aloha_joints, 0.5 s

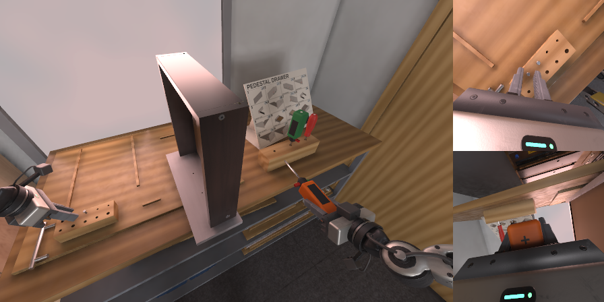R joints 59 85 -119 127 -57 -44 -54, 378 -294 99, 89 23 -39, -25 97 0, 42. L joints 58 81 -82 94 94 -49 -32, 426 419 69, 26 -22 -94, -65 -76 0, 22. Torso joints 479. Base. Camera 124 -9 540, 75 -8 -66, -10 -99 0
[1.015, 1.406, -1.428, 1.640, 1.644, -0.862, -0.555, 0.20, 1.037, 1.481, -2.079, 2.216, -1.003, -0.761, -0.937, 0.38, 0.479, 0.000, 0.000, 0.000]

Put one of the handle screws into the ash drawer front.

[1.011, 1.403, -1.429, 1.637, 1.644, -0.858, -0.557, 0.00, 1.037, 1.482, -2.079, 2.218, -1.007, -0.764, -0.935, 0.29, 0.479, 0.000, 0.000, 0.000]
